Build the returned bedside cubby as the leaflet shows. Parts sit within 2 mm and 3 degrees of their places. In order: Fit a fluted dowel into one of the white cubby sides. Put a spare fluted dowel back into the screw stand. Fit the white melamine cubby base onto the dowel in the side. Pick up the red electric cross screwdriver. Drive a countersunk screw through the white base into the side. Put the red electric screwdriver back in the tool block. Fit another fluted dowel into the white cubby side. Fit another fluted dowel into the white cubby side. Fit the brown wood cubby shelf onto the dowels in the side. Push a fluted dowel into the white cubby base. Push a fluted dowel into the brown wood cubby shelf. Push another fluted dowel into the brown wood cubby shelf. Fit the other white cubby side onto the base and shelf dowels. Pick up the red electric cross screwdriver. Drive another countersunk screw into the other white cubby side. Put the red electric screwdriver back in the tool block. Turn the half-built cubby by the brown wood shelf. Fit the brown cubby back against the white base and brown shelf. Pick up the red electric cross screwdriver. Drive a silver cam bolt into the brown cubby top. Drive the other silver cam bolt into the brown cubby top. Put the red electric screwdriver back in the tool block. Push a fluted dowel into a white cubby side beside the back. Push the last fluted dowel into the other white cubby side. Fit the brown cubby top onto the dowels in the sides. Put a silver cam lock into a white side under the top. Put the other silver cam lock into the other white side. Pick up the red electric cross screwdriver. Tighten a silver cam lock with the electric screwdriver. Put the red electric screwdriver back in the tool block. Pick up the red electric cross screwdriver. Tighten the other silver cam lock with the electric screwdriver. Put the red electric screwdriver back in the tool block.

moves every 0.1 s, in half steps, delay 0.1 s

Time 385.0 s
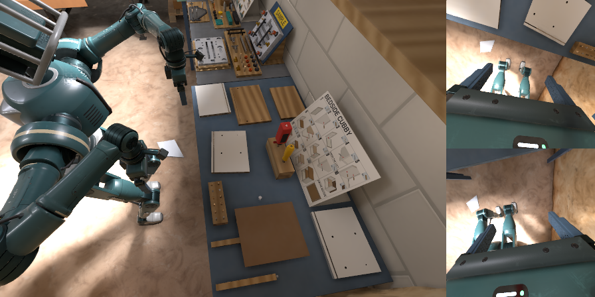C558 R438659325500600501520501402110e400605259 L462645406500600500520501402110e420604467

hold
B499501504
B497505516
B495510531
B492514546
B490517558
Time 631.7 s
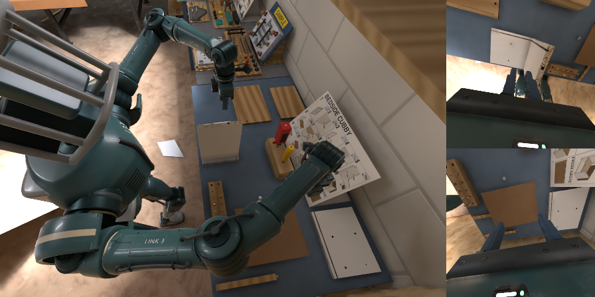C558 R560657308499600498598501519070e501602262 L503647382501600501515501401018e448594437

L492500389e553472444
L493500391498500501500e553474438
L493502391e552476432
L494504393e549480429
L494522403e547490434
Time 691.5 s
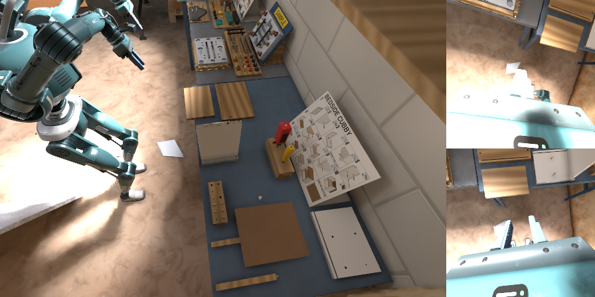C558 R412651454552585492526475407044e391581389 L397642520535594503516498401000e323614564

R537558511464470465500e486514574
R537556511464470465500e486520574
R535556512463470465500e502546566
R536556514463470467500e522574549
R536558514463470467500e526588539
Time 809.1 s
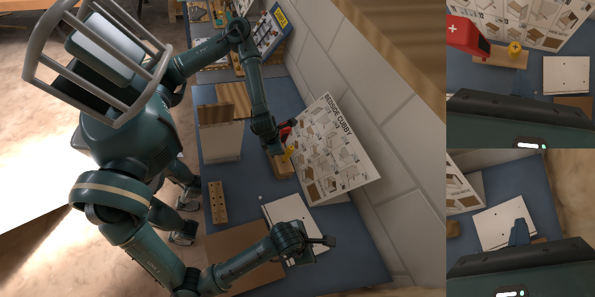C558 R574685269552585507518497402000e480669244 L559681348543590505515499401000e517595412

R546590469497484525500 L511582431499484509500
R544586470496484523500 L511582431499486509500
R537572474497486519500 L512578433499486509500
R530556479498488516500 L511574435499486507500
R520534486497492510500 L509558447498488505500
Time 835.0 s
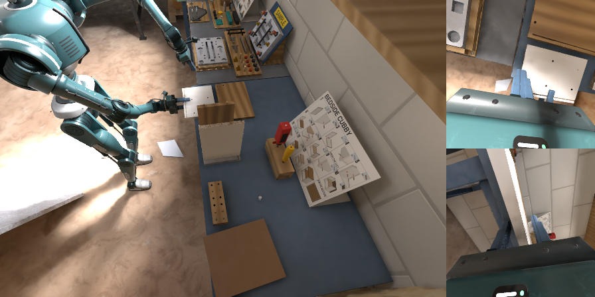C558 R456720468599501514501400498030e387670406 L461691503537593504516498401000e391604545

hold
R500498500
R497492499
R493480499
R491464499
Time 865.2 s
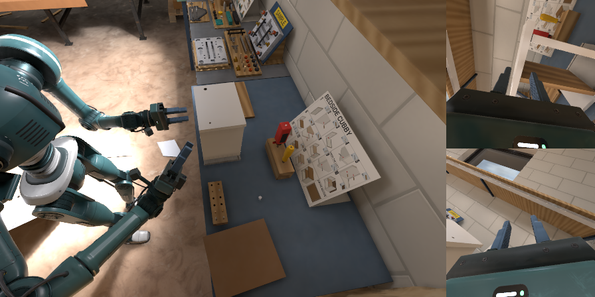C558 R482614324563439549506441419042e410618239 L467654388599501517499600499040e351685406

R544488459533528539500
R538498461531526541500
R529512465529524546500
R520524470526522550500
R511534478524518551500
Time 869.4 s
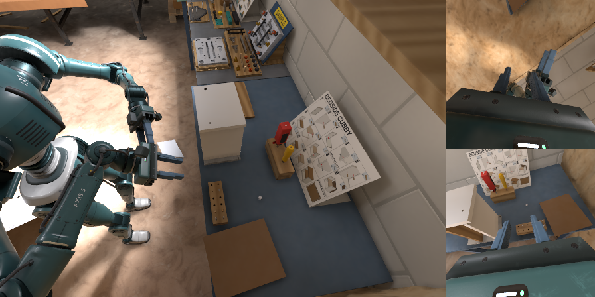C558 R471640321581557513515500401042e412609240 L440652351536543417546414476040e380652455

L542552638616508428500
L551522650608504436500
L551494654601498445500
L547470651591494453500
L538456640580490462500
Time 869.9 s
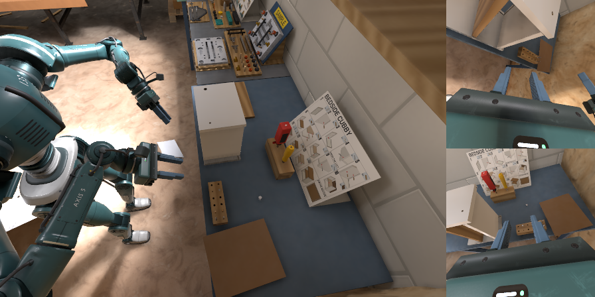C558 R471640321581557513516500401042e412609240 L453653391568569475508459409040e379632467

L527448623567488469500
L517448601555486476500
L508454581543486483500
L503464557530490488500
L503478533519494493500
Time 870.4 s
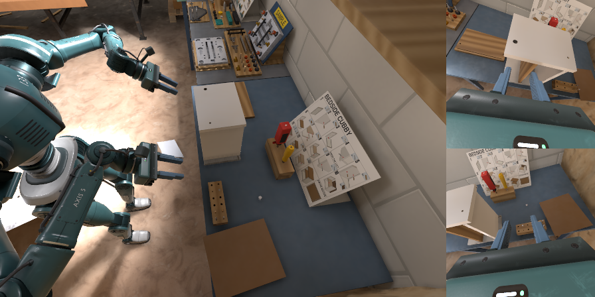C558 R471640321581557513515500401042e412609240 L456641414581558511515498401040e375624472

L501490514
hold
hold
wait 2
B501501500
B506503500
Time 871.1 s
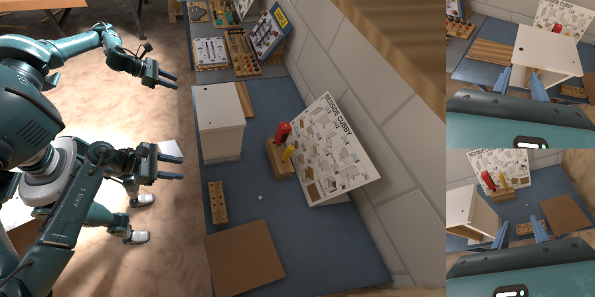C558 R471640321581557513515500401042e412609240 L456640415581557513515500401040e375623472

B514507500
B523512500
B531518500
B539522500
B546525500
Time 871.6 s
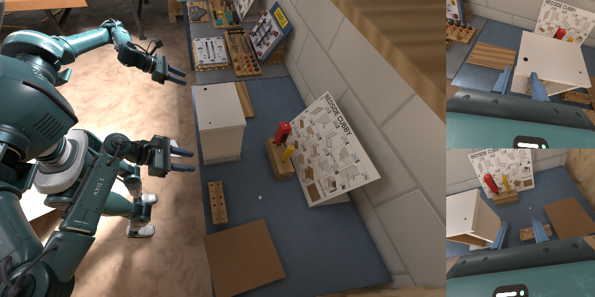C558 R485640332581557513516500401042e424609249 L470640426581557513515500401040e388623482

B551527500
B555529500
B558531500
B560533500
B560533500
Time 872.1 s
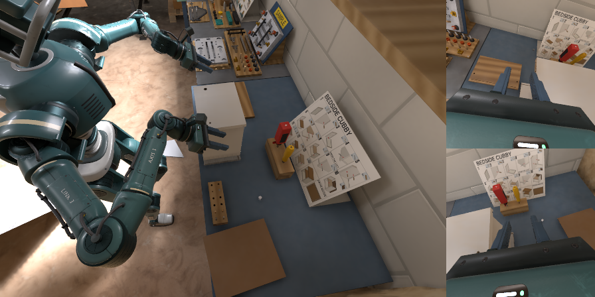C558 R513640353581557513515500401042e452609270 L499640447581558513515500401040e415623502

B559532500
B557530500
B554529500
B548526500
B542523500
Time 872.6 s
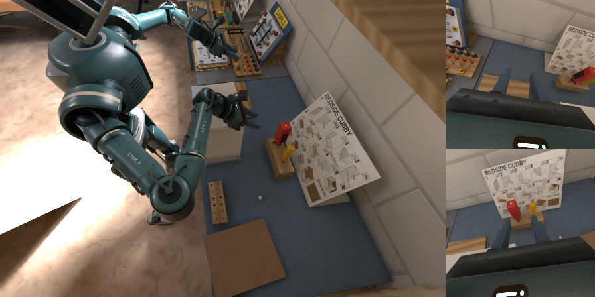C558 R540640373581557513515500401042e479609290 L525640467581558512515500401040e442623523

B535519501
B528515500
B520511500
B511506500
hold
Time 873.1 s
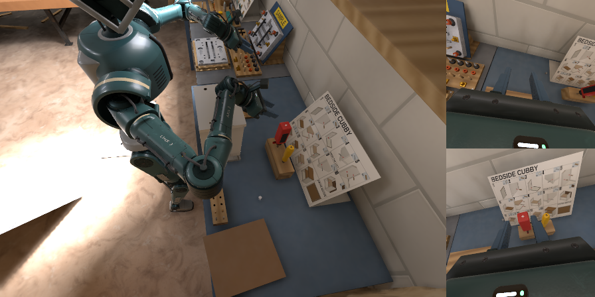C558 R550640381581557513516500401042e491609300 L536640475581558513515500401040e455623532

hold
hold
hold
hold
R494500502499500503518
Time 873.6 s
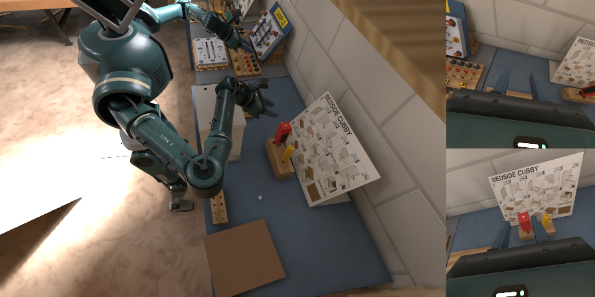C558 R550640381581557513516500401042e491609300 L535640475581558513516500401040e454623532

R484500504499500509500
R464500512497500520500
R443500518495500532500
R422498525492500544500
R406498529491500553500
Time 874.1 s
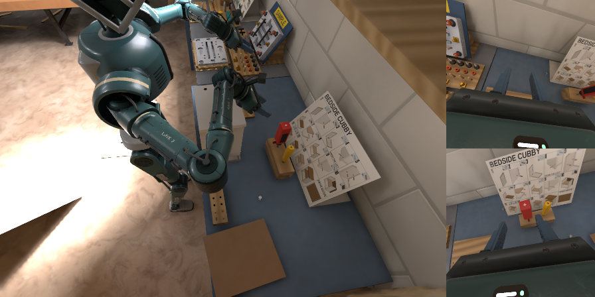C558 R538640385566575511516500401060e495606304 L535640475581558513516500401040e454623532

R399498532491500558500e533466549
R395496533491500559500e531468550
R395494533491500558500e530474555
R398494530490500556500
R415494525493500548500
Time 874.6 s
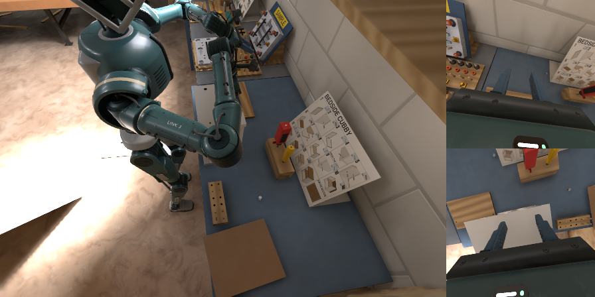C558 R507638393515599502517500401060e503599317 L535640475581558513516500401040e455623532

R435494520495500536500
R459496512496500523500
R481500506498500512500
R493502503
hold
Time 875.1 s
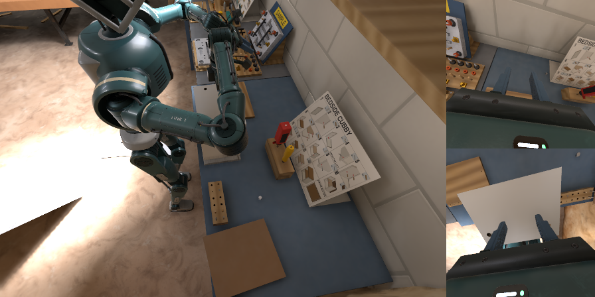C558 R500638396501600500517500402060e505599322 L535640475581558513516500401040e454623532

R500500500501500502500
R500500500
hold
hold
R497512499500502500500
R497526497
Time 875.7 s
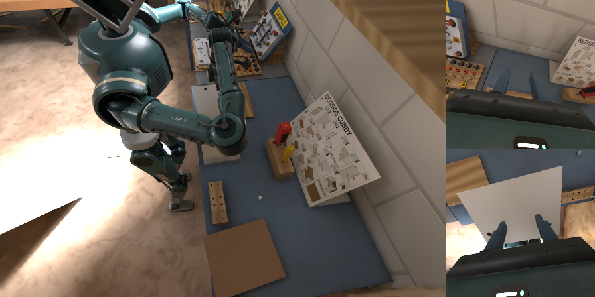C558 R500639396500600500517500401060e505599322 L535640475581558513516500401040e454623532

R496542495502502499500
R496550495
R497544497
R499534498
R500520500
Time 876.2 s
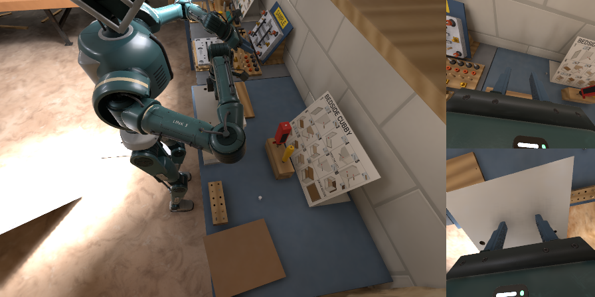C558 R499650395500600501516501401060e505606320 L535640475581558513516500401040e454623532

R500510500
hold
hold
R500516500
R500530500
R500538500
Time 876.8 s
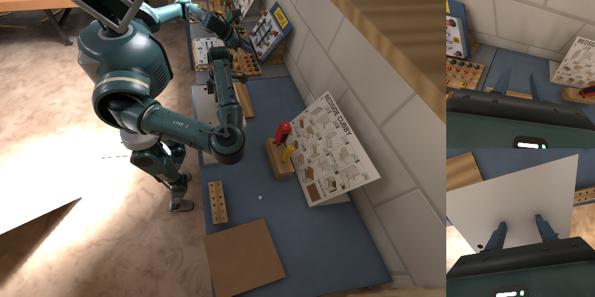C558 R499651395501600501516501401060e505606320 L535640475581557513516500401040e454623532

R500544500
R500554500
R499564498
R504502500500500500500
hold
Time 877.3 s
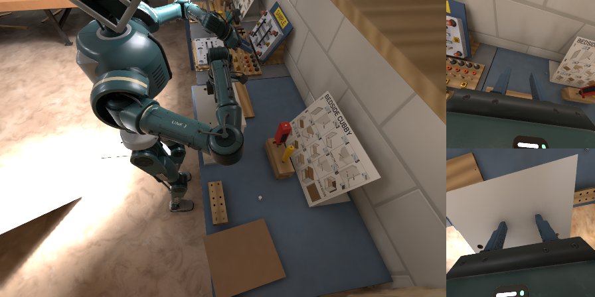C558 R500651395501600501516500401060e505607320 L535641475581558513516500401040e454624532

hold
R497502499
hold
R500500500 L502502499
R499492498
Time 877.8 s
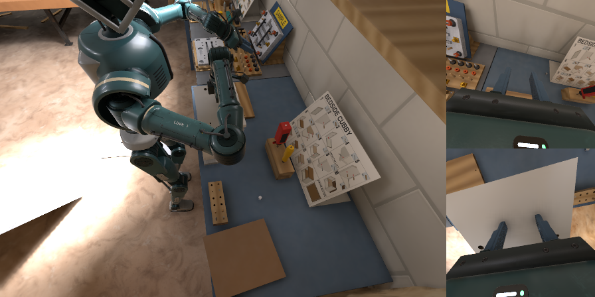C558 R500651395501600501516501401060e505607320 L535640475581558513516500401040e455623532

R497476499
R500448500
R501432502
R501440502
R500458500
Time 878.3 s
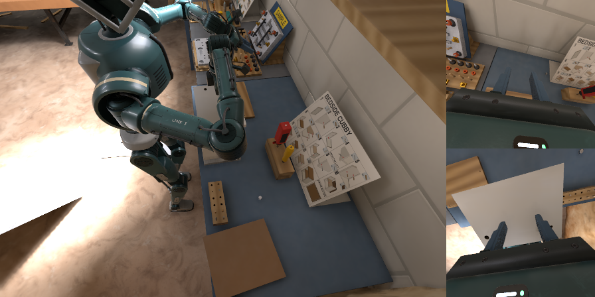C558 R499638395502600501516501401060e505600321 L535640475581558513516500401040e455623532

R500478500
hold
hold
R502502499500500500510
R506502500500498500500
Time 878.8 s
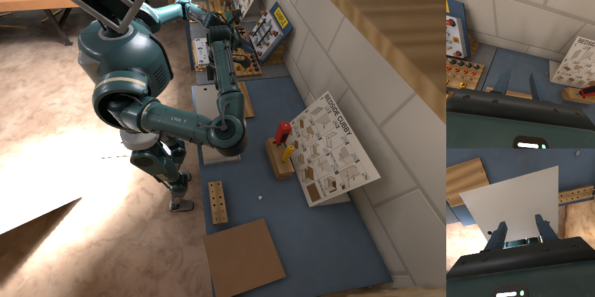C558 R499636395502600501516501401063e505599321 L535640475581558513516500401040e455623532

R512502497501492502500
R529506493499480503500e494490490
R548508490498468501500e492486486
R568508486500456500500e495502487
R580510485500446500500e498516490
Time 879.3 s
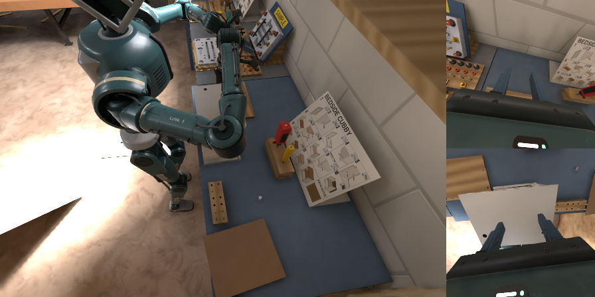C558 R510637393500600501538501408070e504598319 L535640475581558513516500401040e454623532

R586512483500442500500e500516496
R586514483498440501500e503514501
R585512481497442499500
R585512481497442499500
R586514483500440500500
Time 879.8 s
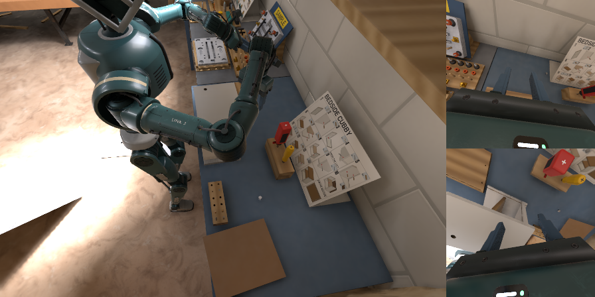C558 R533641388499600500580501441070e505602321 L535640475581558513516500401040e454623532

R588518482500440500500
R588526482497442499500
R586536483497442499500
R584546484499442498500
R580550483499446498500
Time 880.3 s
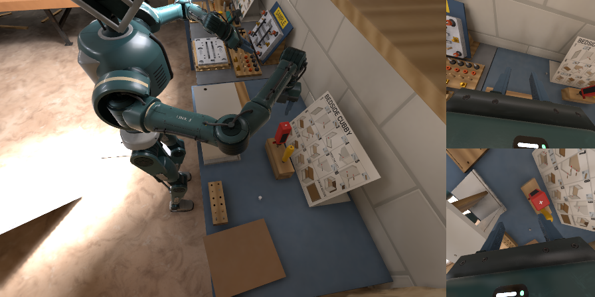C558 R556649384499600500600501491070e508606328 L535640475581558513516500401040e454623532

R568544486497454499500
R550532491499466498500
R529520497500480500500
R514510499499490498500
R506502500499496498500
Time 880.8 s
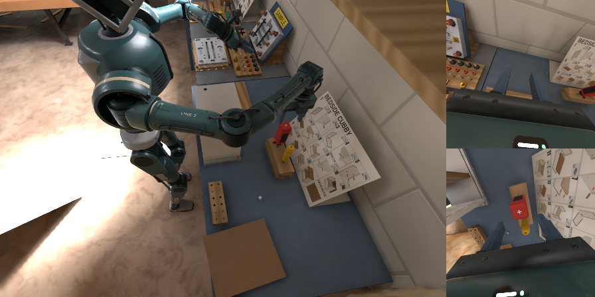C558 R568657382499600499598501519070e510609335 L535640475581558513516500401040e454623532

hold
hold
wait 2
R498504501e501494497
R497508503
R496514506
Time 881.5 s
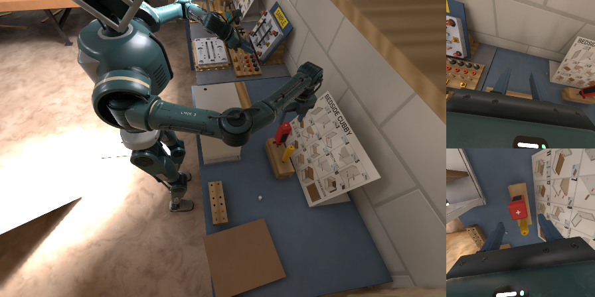C558 R568658382499600499598501519070e510608335 L535640475581558513516500401040e454623532

R495526509
R494536507497500499500
R494544507
R497550503
R498556501
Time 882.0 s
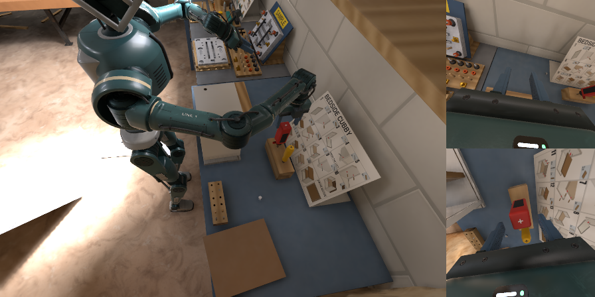C558 R566668384500600498598501519070e510613335 L535640475581558513516500401040e454623532

R499560498
R499558498
R500552500
R500544500500500500460
R500530500500500500460
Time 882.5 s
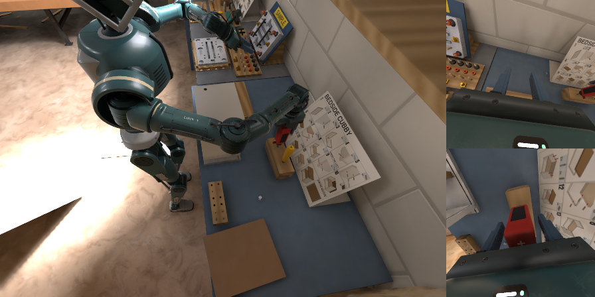C558 R566683384499600498598501519060e509620336 L535640475581558513516500401040e454623532

R500514500500500500460
R499506498500500500464
hold
hold
R499500498
R499496498
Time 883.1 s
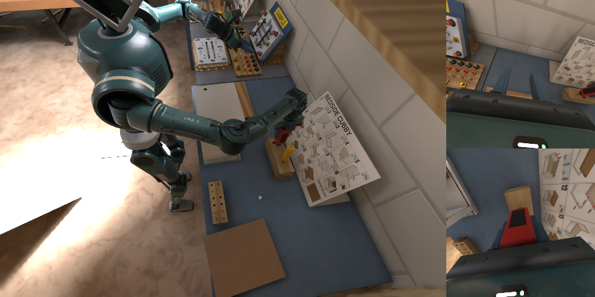C558 R566684384500600498598501519042e509621336 L535640475581558513516500401040e454623532

R500490500
R500472500e504480499
R501452502
R499438503
R499428503
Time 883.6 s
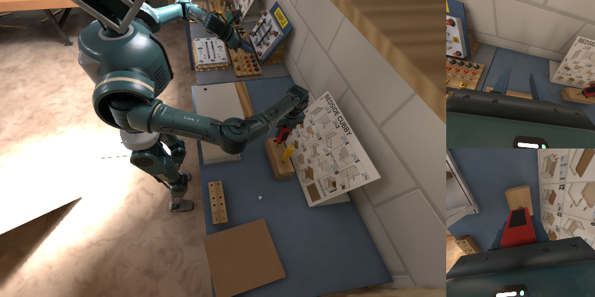C558 R566678384499600498598501519042e510617336 L535640475581558513516500401040e455623532

R499426503
R499426503499500498500
R494426500501500493500
R486424497502500488500e492462469
R479418496502500484500e484460455
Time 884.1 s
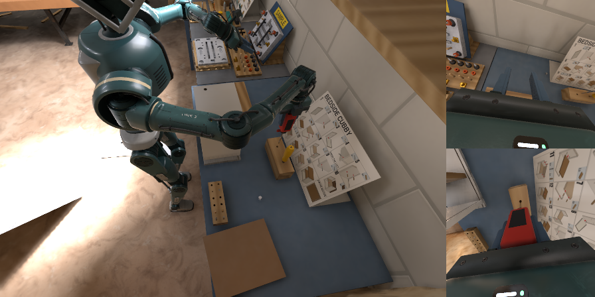C558 R565658384503600498598497519042e509608332 L535640475581558513515500401040e455623532

R473416496504500479500e483462453
R468420495505500474500
R465426494504500473500
R461432494505500470500
R459438495506500465500
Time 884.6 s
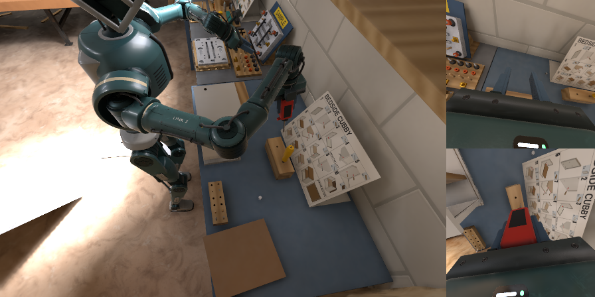C558 R557637382526596501595474518042e503600317 L535640475581558513515500401040e454623532

R460442497505500464500
R460444497505498464500
R462446496506498467500
R465452494505500470500
R475464497502500478500
